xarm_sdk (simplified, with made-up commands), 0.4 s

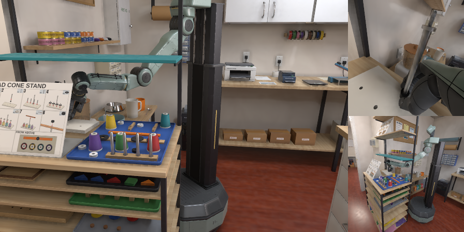R 755 -87 904, 33 -19 -93, -50 -87 0, 22, tips 18 36 148, 31 77 150, 8 77 149, -13 52 67. Base. Camera 1096 1293 1327, -57 -76 -31, -80 60 0
arm.set_servo_cartesian([755.1, -86.7, 904.1, -179.7, -22.3, -30.1])
arm.set_gripper_position(159)
arm.move_thumb(17.6, 36.2, 148.4)
arm.move_index(30.7, 77.1, 149.8)
arm.move_middle(7.8, 76.8, 149.4)
arm.move_ring(-13.5, 52.0, 67.0)
base.move(0.0, 0.0, 0.0)

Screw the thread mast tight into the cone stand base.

arm.set_servo_cartesian([755.3, -86.3, 903.6, -179.7, -22.3, -30.3])
arm.set_gripper_position(234)
arm.move_thumb(18.4, 30.9, 148.4)
arm.move_index(30.7, 81.7, 149.9)
arm.move_middle(7.8, 81.8, 149.3)
arm.move_ring(-13.4, 47.7, 77.0)
base.move(0.1, 0.0, 0.0)
